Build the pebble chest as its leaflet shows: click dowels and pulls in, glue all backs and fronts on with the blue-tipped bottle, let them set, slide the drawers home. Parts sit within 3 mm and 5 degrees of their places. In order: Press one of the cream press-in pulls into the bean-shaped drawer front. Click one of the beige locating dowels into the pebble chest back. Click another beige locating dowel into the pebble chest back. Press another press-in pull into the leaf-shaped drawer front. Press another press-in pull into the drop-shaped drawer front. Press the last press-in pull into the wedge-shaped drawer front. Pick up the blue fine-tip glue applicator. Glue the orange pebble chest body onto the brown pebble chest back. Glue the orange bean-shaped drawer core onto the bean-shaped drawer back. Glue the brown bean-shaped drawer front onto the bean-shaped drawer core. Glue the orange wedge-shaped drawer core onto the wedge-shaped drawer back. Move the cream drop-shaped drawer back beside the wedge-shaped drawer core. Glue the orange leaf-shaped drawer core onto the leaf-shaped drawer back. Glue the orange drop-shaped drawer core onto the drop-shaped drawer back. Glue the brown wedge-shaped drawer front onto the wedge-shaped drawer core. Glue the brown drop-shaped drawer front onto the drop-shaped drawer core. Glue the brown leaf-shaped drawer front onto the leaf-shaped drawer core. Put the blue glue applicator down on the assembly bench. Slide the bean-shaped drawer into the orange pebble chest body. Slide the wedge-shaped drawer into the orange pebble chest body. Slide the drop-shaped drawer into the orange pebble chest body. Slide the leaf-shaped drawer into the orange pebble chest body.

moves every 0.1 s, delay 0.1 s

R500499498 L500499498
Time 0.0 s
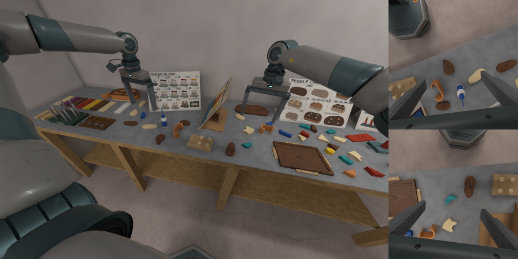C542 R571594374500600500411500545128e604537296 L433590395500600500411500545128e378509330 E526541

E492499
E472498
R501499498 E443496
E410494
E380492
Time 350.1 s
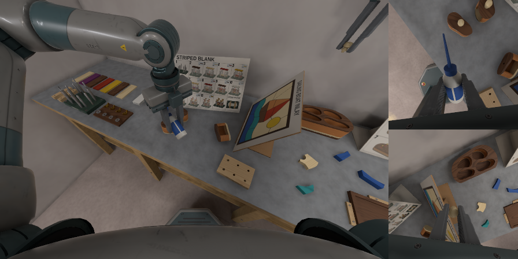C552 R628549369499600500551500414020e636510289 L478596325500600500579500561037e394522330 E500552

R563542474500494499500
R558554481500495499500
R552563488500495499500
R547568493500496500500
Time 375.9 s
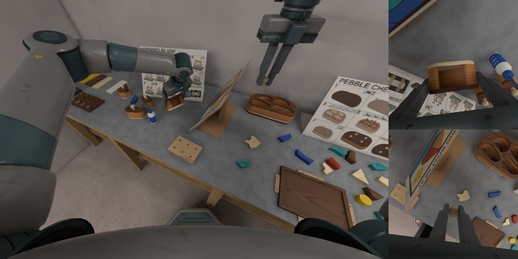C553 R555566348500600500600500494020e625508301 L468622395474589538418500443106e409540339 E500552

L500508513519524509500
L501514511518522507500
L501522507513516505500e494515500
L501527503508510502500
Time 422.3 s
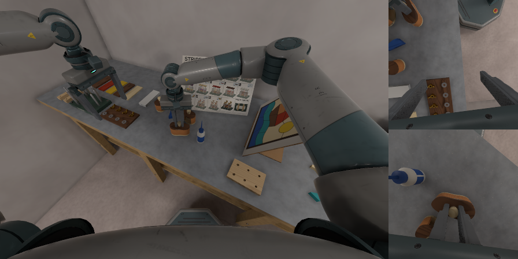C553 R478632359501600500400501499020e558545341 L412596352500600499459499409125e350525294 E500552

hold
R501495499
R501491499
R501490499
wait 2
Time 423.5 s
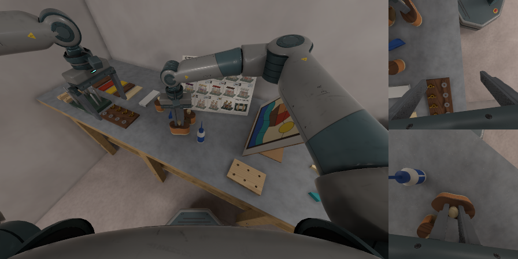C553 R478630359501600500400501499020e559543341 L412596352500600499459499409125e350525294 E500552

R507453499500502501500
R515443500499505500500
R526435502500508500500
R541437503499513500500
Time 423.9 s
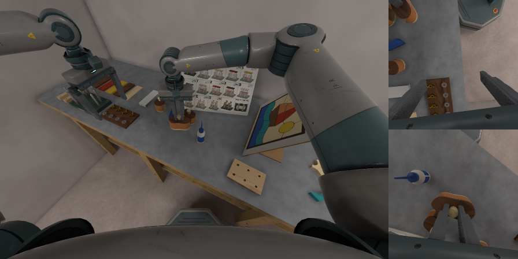C553 R480615359500600500400500502020e563533339 L412596352500600499459499409125e350525294 E500552

R556445504500518500500e550467486
R568462505499521500500e559476484
R575482506500524500500
R572502505499523500500
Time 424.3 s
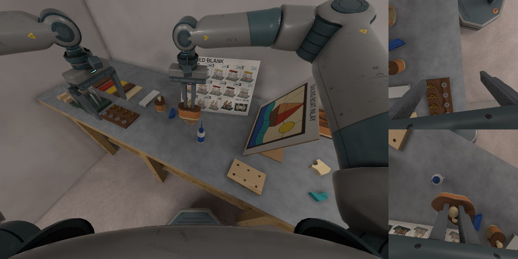C553 R494600361500600500402500518020e576525336 L412596352500600499459500409125e350525294 E500552

R563516504500520499500
R548521503500515499500
R533519502500510499500
R520514501500506500500
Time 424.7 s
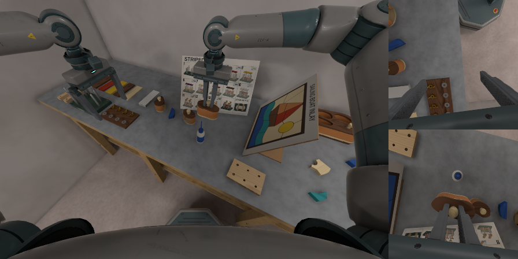C553 R514602362500600500408500540020e593526331 L411596352500600499459499409125e350525294 E500552

hold
hold
hold
hold
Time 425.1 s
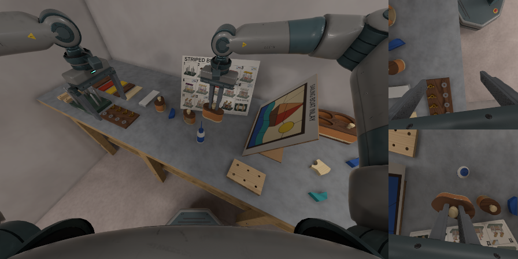C553 R519606363500600500411500545020e597529329 L411596352500600499459499409125e350525294 E500552

B499499500
B496491500
B489478500
R504498497 B482464500
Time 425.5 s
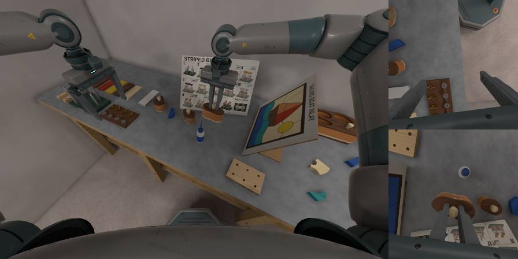C553 R520606362501600500411501545020e600529328 L412597352501600499459499409125e352525293 E500552

B479459500
B482463500
B488475499
L493504503500499499500
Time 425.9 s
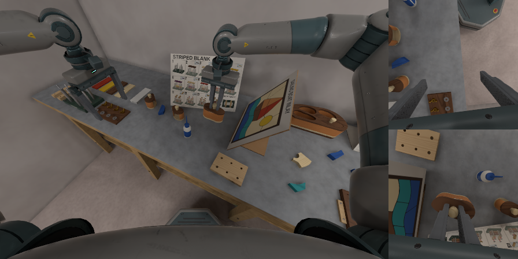C552 R519605363499600500411499545020e594529331 L411595353499600500459500409125e346525296 E500552

hold
hold
hold
hold
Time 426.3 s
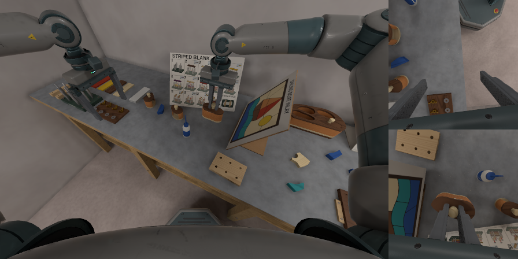C553 R520606362500600499411501545020e599529329 L412597352501600499459500409125e351525293 E500552

hold
hold
hold
hold
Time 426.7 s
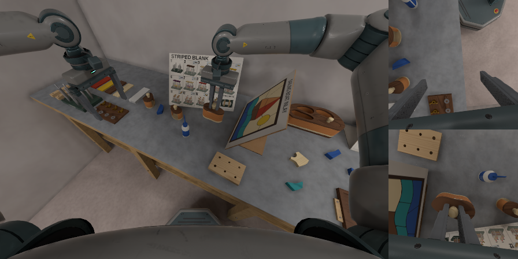C552 R519606363499600500411499545020e597529330 L411596353500600500459500409125e349525294 E500552

hold
hold
hold
hold
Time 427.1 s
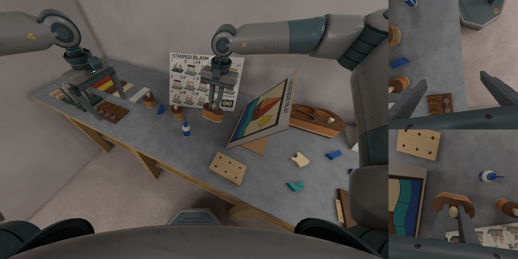C553 R519606362500600500411500545020e598529329 L411596352500600500459500409125e350525294 E500552

hold
R507489500 L503503510500495500500
R515478500 L505508522500488500500
R527460501 L509515540500479500500
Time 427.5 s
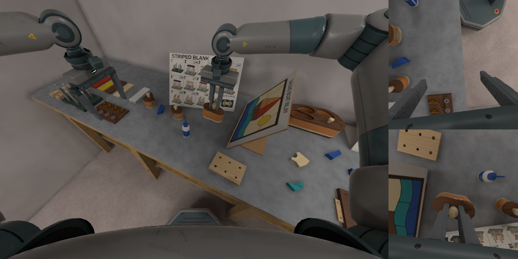C553 R520605363500600500411500545020e598529329 L412597354500600500461500408125e350525294 E500552

R536448502 L512521554500471500500
R543437503 L515526566500466500500e540503548
R546431504 L516528572501463501500e546506551
R549429504 L516529573501462501500e551509552
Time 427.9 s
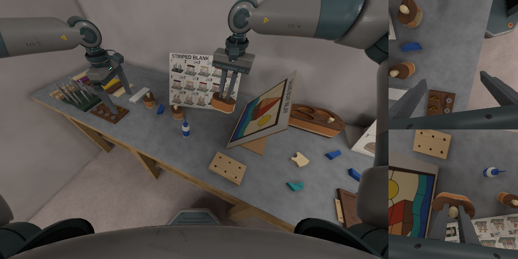C553 R531589363499600500411499545020e605523324 L415603371501600499491499400125e358526305 E500552

R551430503 L515528571502462501500
R558438504e525479473 L513525563502466500500
R566447504e528486473 L511520554502471500500
R574460505e531494472 L509515540502479500500
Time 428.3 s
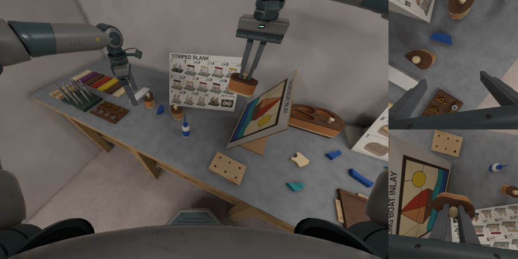C553 R547568365499600500411499545020e614515315 L420612393501600499531498405125e374529320 E500552

R580472506e533502473 L506510528502485501500
R583483506e533508474 L504506515
R585491507e531511476
R585495507e528506474 L500500502
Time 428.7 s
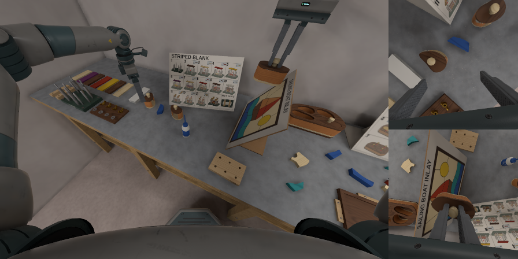C553 R575559367499600500411499545020e627514303 L422616402500600500546500411125e383533327 E500552

R585498507e524504475
R585499507e521504478
R585500507e517507483
R586499507
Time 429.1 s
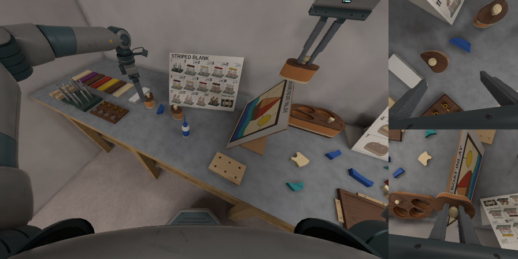C553 R599558369499600500410499545020e633516296 L422616402500600500546500411125e383533327 E500552

R586501507
R585505507
R581513507
R570532506
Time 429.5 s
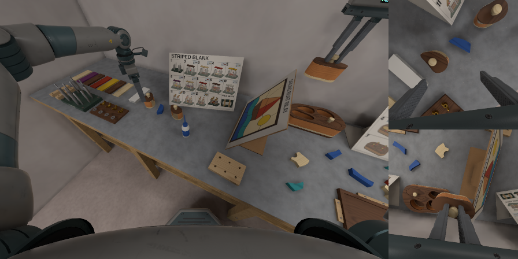C553 R626559372498600500410499545020e638519292 L422616402500600500546500411125e383533327 E500552

R556551505e510523498
R537568503
R522577502
R510581500
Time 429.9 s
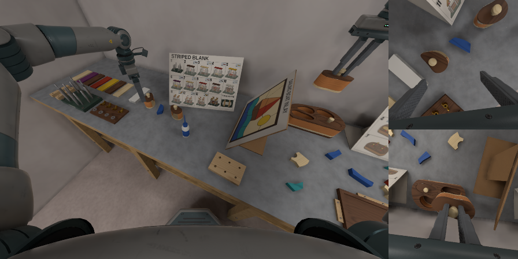C553 R644575373499600499411499545020e641526290 L422616402500600500546500411125e382533327 E500552

R503579499
R499571499
R498560498
R498544498
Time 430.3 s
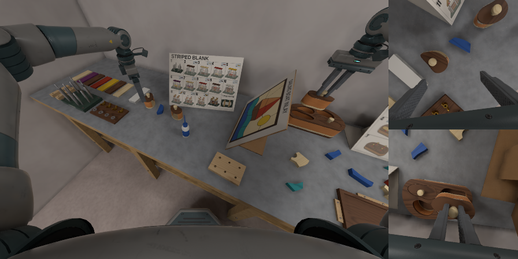C553 R645600373500600499411500545020e645537288 L422616402500600500546500411125e382533327 E500552

R499530498
R499516498
hold
hold
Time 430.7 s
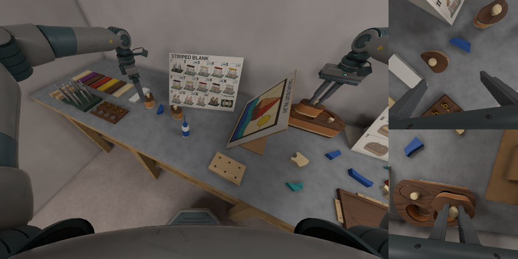C553 R645610373500600500411500545020e647542287 L422616402500600500546500411125e382533327 E500552

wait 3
R498498499
R496498499 L497499499
hold
R496498499
L498499498
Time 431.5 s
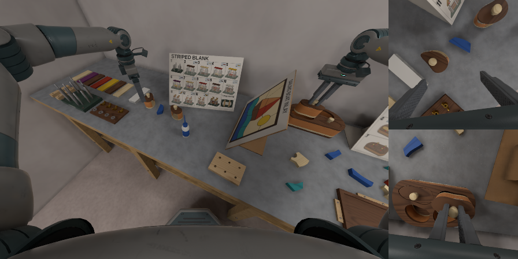C553 R645611373500600500411500545020e647542287 L421616402500600500546500411125e382533327 E500552

hold
R499498499
hold
R499499499
R499503499500501500500
R499507499
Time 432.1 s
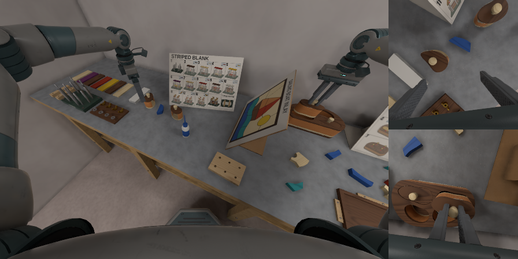C553 R645611373500600500411500545020e647542287 L421616402500600500546500411125e382533327 E500552

R499508499500502499500
R499507499
R499506498
R499505498500500500500
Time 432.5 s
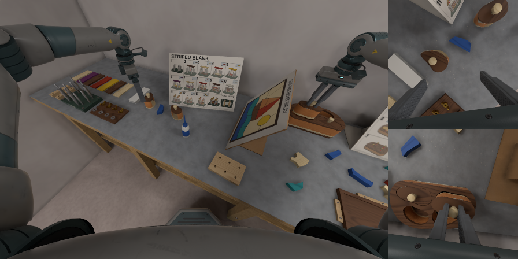C553 R645613373500600500411500546020e647543288 L421616402500600500546500411125e382533327 E500552

hold
hold
L499500499
hold
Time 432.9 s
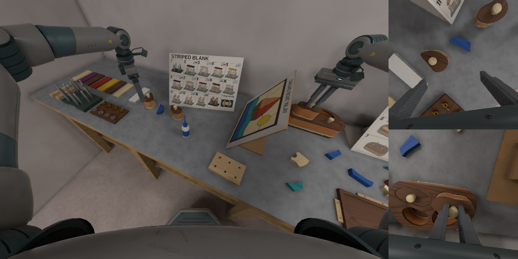C553 R645615373500600500411500546020e647544288 L421616402500600500546500411125e382533327 E500552

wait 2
L499499499
hold
R498499499
R498497499
R498496499
R498496500
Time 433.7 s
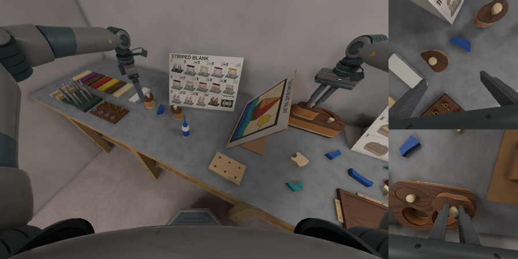C553 R645615373500600500411500546020e647544288 L421616402500600500546500411125e382533327 E500552

R498496500
hold
hold
R499499498
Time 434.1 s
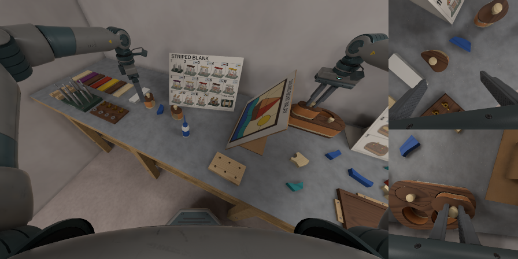C553 R644614374500600500411500546020e647543288 L421616402500600500546500411125e382533327 E500552

R499501499
R499502499
hold
R499500499
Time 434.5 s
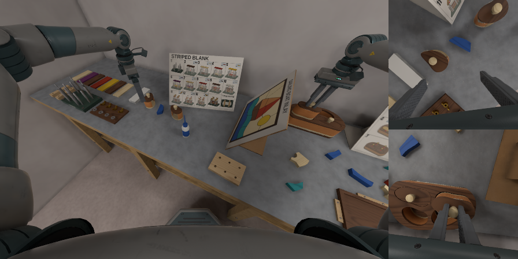C553 R644615374500600500411500546020e647544288 L421616402500600500546500411125e382533327 E500552

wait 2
R499498499
R499496499
R499496498
R500496498
R500496497
R501497497
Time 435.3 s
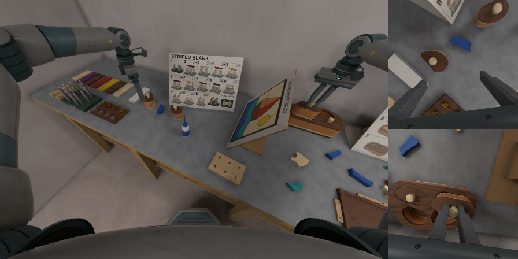C553 R644614373500600500411500546020e647543288 L421616402500600500546500411125e382533327 E500552

R500497498500499500500
hold
R499499499
R499501499
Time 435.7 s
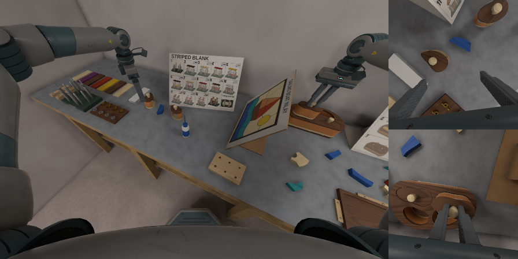C553 R645614373500600500411500546020e647543288 L421616402500600500546500411125e382533327 E500552

R499502498
R499502498
hold
hold
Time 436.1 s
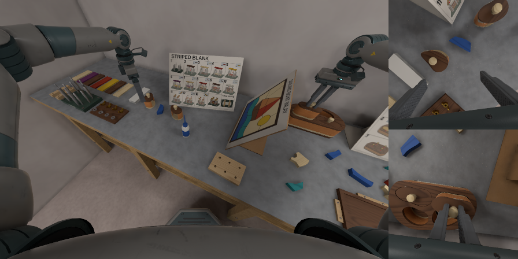C553 R645615373500600500411500545020e647544287 L421616402500600500546500411125e382533327 E500552

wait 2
R499499499
R499500499
R499501499
R498501499
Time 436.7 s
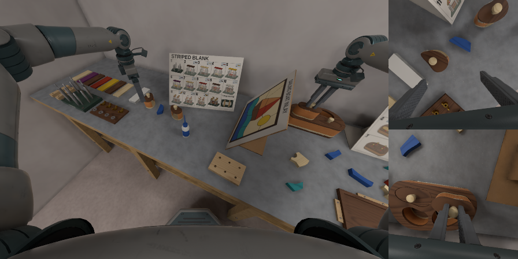C553 R645615373500600500411500545020e647544287 L421616402500600500546500411125e382533327 E500552

R498502499
R499502499
R499503499
R499504499
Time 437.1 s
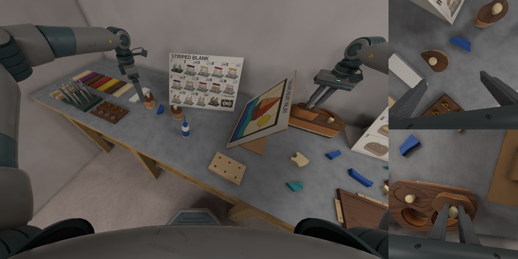C553 R645616373500600500411500545020e647544288 L421616402500600500546500411125e382533327 E500552

R498505499
R498506499
R498506499
R499506499
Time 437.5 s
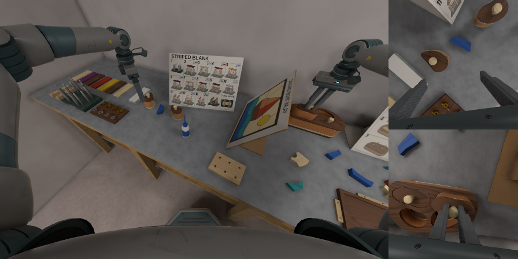C553 R645618373500600500411500545020e647545288 L421616402500600500546500411125e382533327 E500552

R499506499
R498506499501499500500
R498506499
R498506499
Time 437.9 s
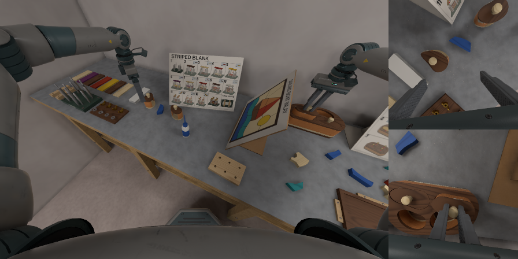C553 R645621373500600500411500545020e647546288 L421616402500600500546500411125e382533327 E500552

R498506499
R499506499
R499506499
R499506499
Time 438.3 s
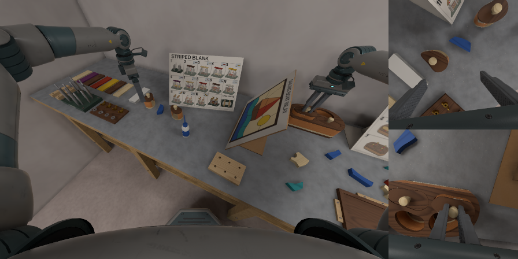C553 R645624373500600500411500545020e647547288 L421616402500600500546500411125e382533327 E500552

R498506499
R498506499
R498505499
R499505499
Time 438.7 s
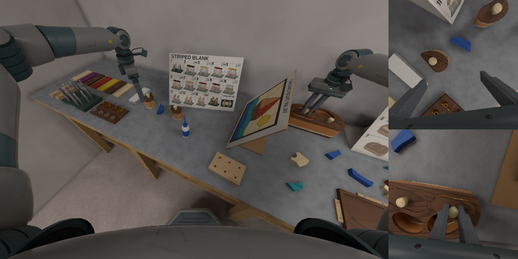C553 R645626373500600500411500545020e647548288 L421616402500600500546500411125e382533327 E500552

R499504499
R499504499
R498504499
R498505499
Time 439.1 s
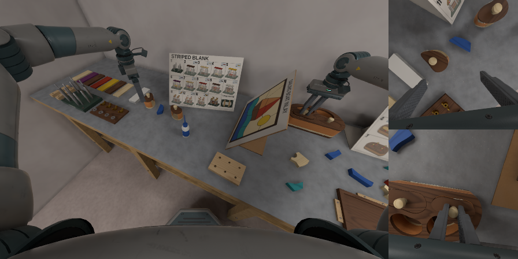C553 R645628373500600500411500545020e647549288 L421616402500600500546500411125e382533327 E500552

R498504499
hold
hold
hold
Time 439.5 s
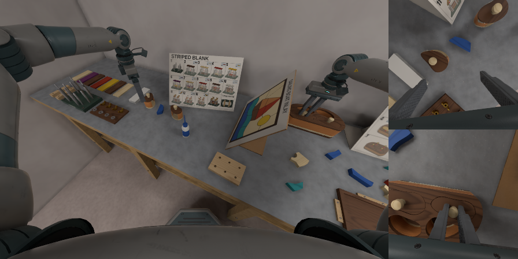C553 R645630373500600500411500545020e647550288 L421616402500600500546500411125e382533327 E500552

R499500499500500500512 L488500498
L476500497
L457499496
R499497499 L446499496
R499488499 L442499496
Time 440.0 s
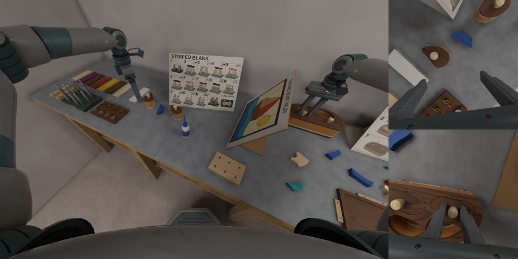C553 R644630373500600500410500545032e647550288 L415616402500600500546500411125e379534325 E500552

R499474499 L447500496
R499454499e498481500 L458500496
R500438498 L470499496
R500425499 L482499497
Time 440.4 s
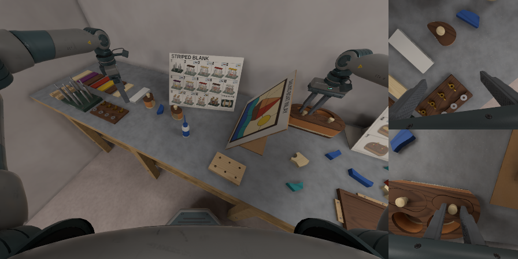C553 R645624373500600500411500545032e647547288 L399616401500600500546500411125e372535320 E500552

R500418499
R499415499 L497499499
R496414499500502500504
R485418499499508500500e484464512
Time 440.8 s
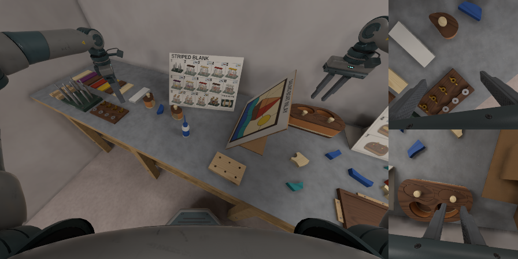C553 R645599374500600501411500545032e646538288 L394616401500600500546500411125e370536320 E500552

R470425500500515500500
R449441502499525499500
R434458504499534499500
R422475505499540500500
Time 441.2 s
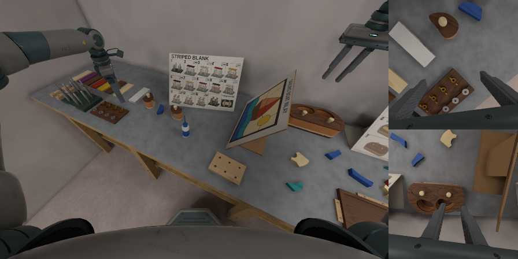C552 R635574374500600500420500560036e641526292 L394616401500600500546500411125e370536320 E500552

R417487506500543500500e476484524
R414494505500544501500e474485526
R414498505500544501500e471485527
R413499505500544501500e467485530
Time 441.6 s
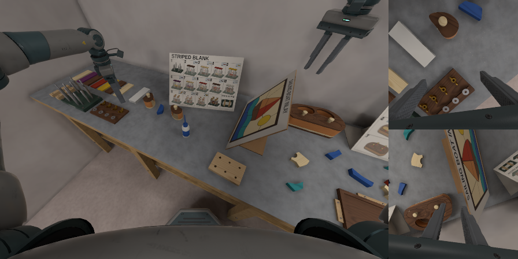C553 R613569377501600500450501586036e636522297 L394616401500600500546500411125e370536319 E500552

R413499505500544501500e464485531
R413499506500545501500e460485532
R414499506500545501500e456485532
R414500506500545501500e452485532
